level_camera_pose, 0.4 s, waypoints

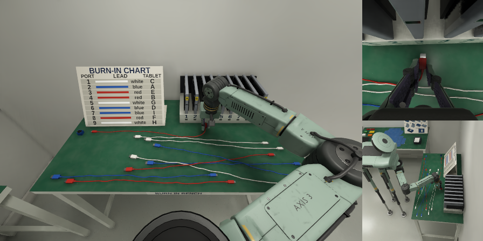R 124 507 501, 0 98 21, 100 0 -4, 15. Base. Head 0 43. Camera 1351, 0 69 73, 100 0 0
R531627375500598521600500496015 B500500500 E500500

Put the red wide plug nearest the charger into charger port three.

R531628376500598522600501499000
